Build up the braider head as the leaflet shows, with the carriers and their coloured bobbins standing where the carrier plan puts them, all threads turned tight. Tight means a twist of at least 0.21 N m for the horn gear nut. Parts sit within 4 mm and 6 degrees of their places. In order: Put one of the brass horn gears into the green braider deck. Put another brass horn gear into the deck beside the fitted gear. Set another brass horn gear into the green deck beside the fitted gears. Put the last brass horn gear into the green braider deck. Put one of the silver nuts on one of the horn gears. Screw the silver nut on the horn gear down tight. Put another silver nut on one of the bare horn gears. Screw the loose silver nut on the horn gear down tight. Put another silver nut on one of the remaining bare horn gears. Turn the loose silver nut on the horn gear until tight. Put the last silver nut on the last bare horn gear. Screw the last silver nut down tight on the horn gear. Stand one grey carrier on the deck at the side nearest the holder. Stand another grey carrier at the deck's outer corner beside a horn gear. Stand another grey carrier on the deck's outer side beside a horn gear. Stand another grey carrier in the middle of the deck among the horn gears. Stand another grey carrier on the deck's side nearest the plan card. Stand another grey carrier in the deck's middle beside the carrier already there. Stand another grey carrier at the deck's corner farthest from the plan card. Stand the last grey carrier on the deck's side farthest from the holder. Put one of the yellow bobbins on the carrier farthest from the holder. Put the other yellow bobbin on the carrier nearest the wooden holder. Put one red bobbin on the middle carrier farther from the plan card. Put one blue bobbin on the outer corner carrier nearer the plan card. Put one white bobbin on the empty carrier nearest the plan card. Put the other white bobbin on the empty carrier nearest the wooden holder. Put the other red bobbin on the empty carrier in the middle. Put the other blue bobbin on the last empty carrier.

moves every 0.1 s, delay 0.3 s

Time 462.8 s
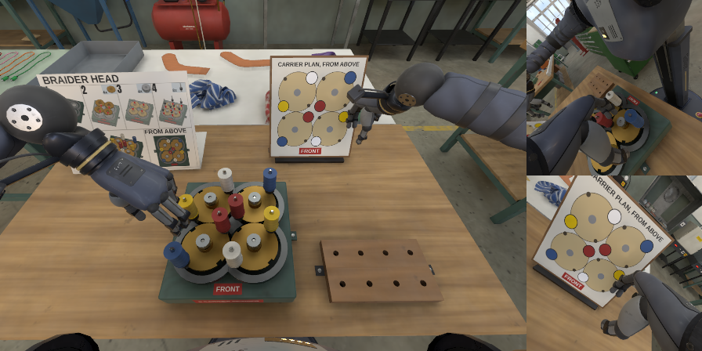C552 R564599370500600500496500600051t515514625i524579626m506579625r490540566l478539559e622550286 L450588299500600497402501522065t515493624i524413625m507413625r490460566l478461560e364554264 E500552

L489494517501481500500
L490493518501481501500
L490494518500482501500
L489496518500482500500
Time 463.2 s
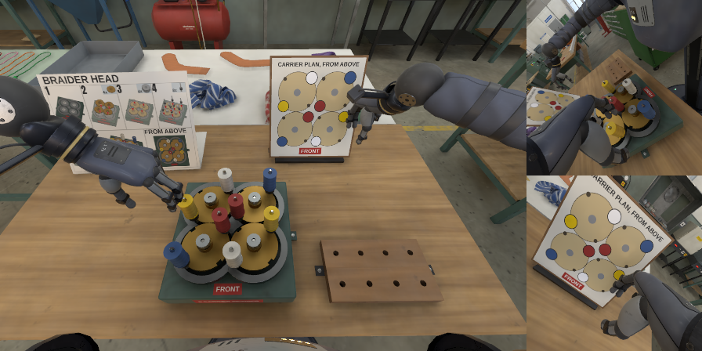C552 R564599370500600500496500600051t515514625i524579626m506579625r490540566l478539559e622550286 L445586307501600498400501493065t515493624i524413625m507413625r490460566l478461560e363552258 E500552

L489497518501481500500
L489498517501481500500
L489499517501481500500
L489500518500481500500
